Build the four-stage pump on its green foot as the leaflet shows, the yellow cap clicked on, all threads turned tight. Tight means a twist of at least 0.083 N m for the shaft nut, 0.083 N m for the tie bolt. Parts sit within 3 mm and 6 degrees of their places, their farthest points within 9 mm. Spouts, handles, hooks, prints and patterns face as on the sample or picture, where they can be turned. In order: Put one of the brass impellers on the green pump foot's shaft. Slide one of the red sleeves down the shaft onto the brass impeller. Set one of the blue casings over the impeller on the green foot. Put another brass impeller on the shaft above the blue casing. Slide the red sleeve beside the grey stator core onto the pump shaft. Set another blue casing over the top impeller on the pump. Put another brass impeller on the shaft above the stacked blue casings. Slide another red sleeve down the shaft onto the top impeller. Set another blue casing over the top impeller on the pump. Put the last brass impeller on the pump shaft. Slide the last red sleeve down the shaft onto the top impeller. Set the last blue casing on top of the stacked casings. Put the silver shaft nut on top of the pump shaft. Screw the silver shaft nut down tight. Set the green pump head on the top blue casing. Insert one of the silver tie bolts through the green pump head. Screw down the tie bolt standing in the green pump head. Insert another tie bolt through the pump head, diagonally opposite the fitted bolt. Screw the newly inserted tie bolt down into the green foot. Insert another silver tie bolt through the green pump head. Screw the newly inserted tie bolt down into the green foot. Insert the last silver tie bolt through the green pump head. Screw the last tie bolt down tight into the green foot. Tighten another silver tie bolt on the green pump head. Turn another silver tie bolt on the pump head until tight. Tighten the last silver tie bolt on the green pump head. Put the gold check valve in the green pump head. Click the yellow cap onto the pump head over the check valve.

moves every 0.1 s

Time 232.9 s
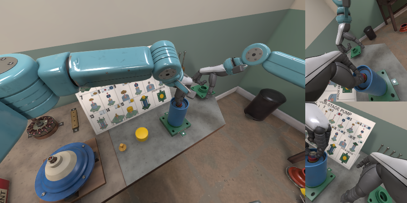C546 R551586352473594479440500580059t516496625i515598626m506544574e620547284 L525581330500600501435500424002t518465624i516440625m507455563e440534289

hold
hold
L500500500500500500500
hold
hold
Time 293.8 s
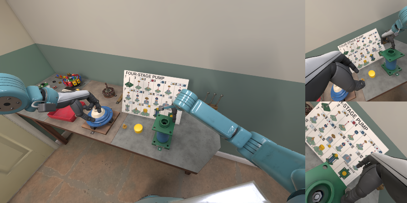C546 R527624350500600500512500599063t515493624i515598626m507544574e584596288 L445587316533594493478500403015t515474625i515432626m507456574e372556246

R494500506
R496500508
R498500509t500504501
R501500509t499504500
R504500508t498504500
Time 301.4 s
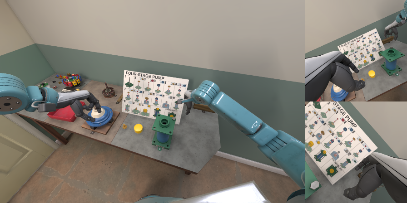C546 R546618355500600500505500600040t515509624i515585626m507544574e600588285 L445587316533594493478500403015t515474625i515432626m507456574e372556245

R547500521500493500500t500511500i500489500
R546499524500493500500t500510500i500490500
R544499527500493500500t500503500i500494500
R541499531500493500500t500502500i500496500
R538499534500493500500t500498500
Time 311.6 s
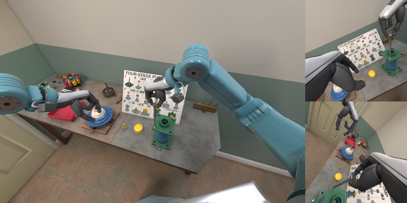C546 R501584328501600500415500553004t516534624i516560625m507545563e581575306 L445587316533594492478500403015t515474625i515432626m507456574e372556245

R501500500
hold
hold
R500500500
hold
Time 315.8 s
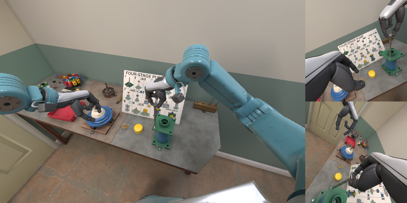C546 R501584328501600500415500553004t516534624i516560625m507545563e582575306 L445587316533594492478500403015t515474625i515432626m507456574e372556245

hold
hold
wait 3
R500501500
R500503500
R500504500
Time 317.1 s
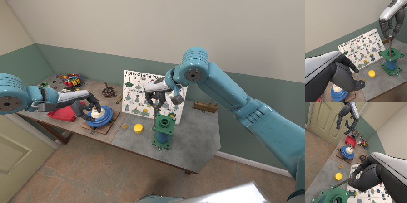C546 R501587327501600500415500553004t516534624i516560625m507545563e582576305 L445587316533594492478500403015t515474625i515432626m507456574e372556245

R500522500
R501527500
R501531500
R501533500
R500534500
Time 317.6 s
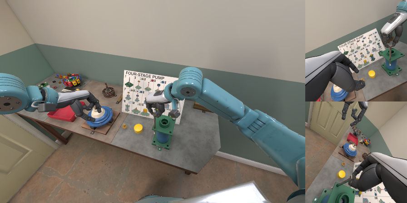C546 R501601327501600500415501553004t516534624i516560625m507545563e586583299 L445587316533594492478500403015t515474625i515432626m507456574e372556245

R500533500
R500532500
R501530500
R501527499
R500522499
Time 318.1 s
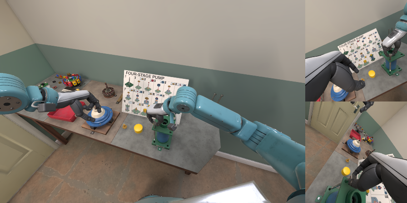C546 R501617327501600500415501553004t516534624i516560625m507545563e588589293 L445587316533594492478500403015t515474625i515432626m507456574e372556245

R500516500
R500512500
hold
R500502500
hold
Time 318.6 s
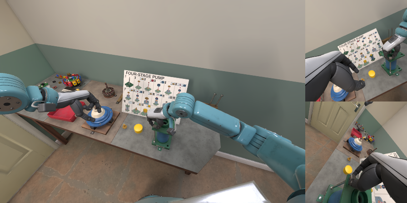C546 R502623327501600500415500553004t516534624i516560625m507545563e588591291 L445587316533594492478500403015t515474625i515432626m507456574e372556245

hold
hold
hold
hold
R500500501
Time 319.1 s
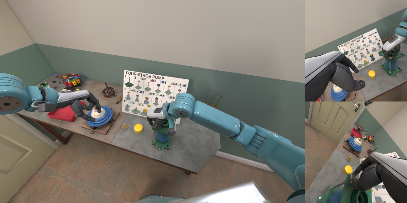C546 R502623327501600500415500553004t516534624i516560625m507545563e588591291 L445587316533594492478500403015t515474625i515432626m507456574e372556245

hold
hold
hold
R500500500
R500501500
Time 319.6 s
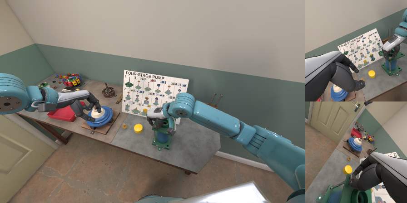C546 R502623328501600500415500553004t516534624i516560625m507545563e588591291 L445587316533594492478500403015t515474625i515432626m507456574e372556245

R500503500
R500504500
R500504500
R500504500
R500500500
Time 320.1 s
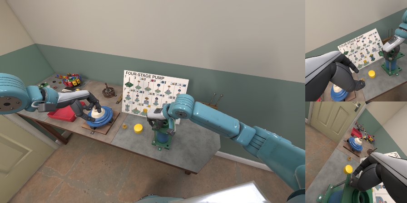C546 R502624328501600500415500553004t516533624i516560625m507545563e588591291 L445587316533594493478500403015t515474625i515432626m507456574e372556246

Rt500511497
hold
hold
hold
hold
R499500499501507501500
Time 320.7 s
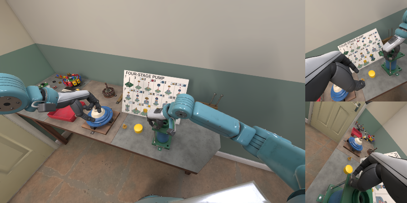C546 R502624327501600500416500554004t516533624i516560625m507545563e588591291 L445587316533594492478500403015t515474625i515432626m507456574e372556245

R499501498501515501500
R499501497500521500500
R499501498499526500500
R499502499500535500500
R499501499500544500500
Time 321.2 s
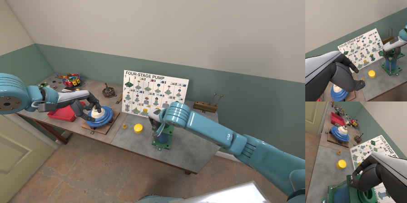C546 R501624327500600500451500587004t514533624i516560625m507545563e582598286 L445587316533594492478500403015t515474625i515432626m507456574e372556245

R499501499500548500500
R499501499500547500500t504512497
R499501499500540500500
R499501499500531499500t503509498i501492498
R499501499500517499500t500503499i500497499
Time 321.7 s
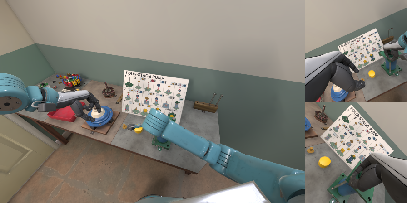C546 R501624327500600500519500598004t514533624i516560625m507545563e562605282 L445587316533594492478500403015t515474625i515432626m507456574e372556245

Rt500499500i500501500
R499502499500501500500t500498500
Rt500498500i500502500
Rt500497500i500502500
Rt501494500i500506500m500500502
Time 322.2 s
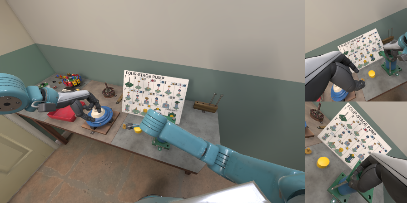C546 R501624327500600501521499598008t513530624i516562625m507545563e560606281 L445587316533594493478500403015t515474625i515432626m507456574e372556246

Rt501489500i500513500m500501504
R500501500t502485500i500521500m500499505
Rt501482500i500528499m500498508
Rt501481500i501531497m500498507
Rt500481500i501531495
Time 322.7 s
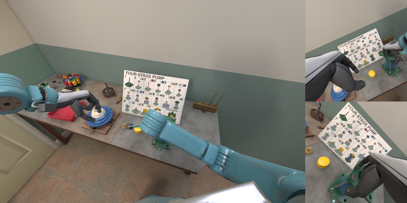C546 R501624327500600501521500598046t515508625i516595624m507543572e560606281 L445587316533594492478500403015t515474625i515432626m507456574e372556245

Rt500485500i500513500m500500503
Rt500490500i499500502
Ri499491504
Ri499493502
R500500499
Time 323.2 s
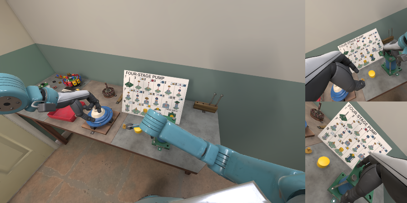C546 R501624327500600500521500598061t515495625i515600625m507543574e560606281 L445587316533594492478500403015t515474625i515432626m507456574e372556245

R499499495e501499502
R498498490e499501499
R497498487e494505491
R496499486e490509483
R496500486e488510480
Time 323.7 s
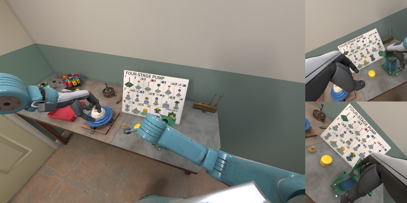C546 R500624321500600500521500598061t515495625i515598625m507543574e558607278 L445587316533594493478500403015t515474625i515432626m507456574e372556245

R498501487e490510479
R501501488e494508481
R504501489e498506484
R505501490e500505487
R504501491i500497501e500504489
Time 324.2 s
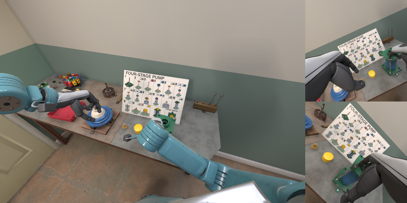C546 R501624316500600501521499598063t515495625i515602624m507543574e556611269 L445587316533594492478500403015t515474625i515432626m507456574e372556245

R501501491i500495501e498503489
R499501491i501494502e496503489
R496500492i501494502e494503491
R493500493i502495501e492502493
R491500495e491500496
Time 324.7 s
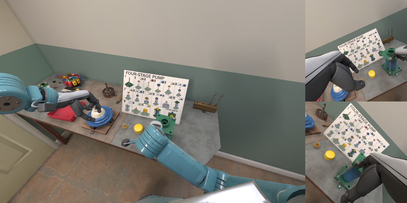C546 R500624311500600500521500598059t515495625i514595626m507543574e554613264 L445586316533594492478500403015t515474625i515432626m507456574e372556245

R490501498
R490500501
R492500504i500503500
R494500506
R496500508
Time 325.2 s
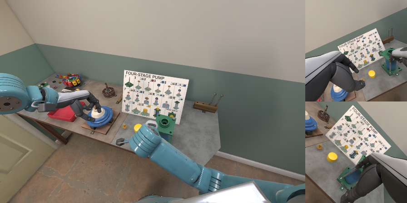C546 R496624313500600500521500598059t515495625i516595626m507543574e550612264 L445587316533594493478500403015t515474625i515432626m507456574e372556246

R499500509i499503499
R502501509i499504499
R505501508
R507500506i499505498
R508500504
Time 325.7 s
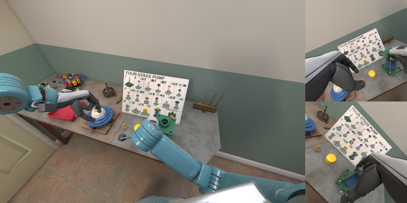C546 R497624317500600501520500598061t515495625i517599625m507543574e550612266 L445587316533594492478500403015t515474625i515432626m507456574e372556245

R509501502
R509501499
R508500497i498499500
R507500495i498497501
R505500493
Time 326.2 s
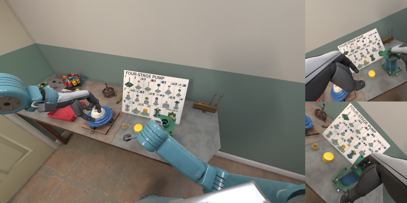C546 R501624316500600501521499598063t515495625i514603624m507543574e553613265 L445587316533594492478500403015t515474625i515432626m507456574e372556245

R502500491i499495502
R500501491i500494502
R497500492i501494502
R495500493i502494502
R492500494
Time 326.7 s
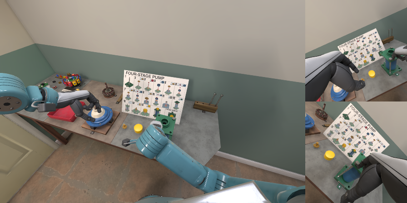C546 R500624312500600501521499598060t515495625i513596626m507543574e554613263 L445587316533594492478500403015t515474625i515432626m507456574e372556245

R491500497i503498500
R491500500
R492501503i502501499
R493500506i500503500
R495500508i499503500
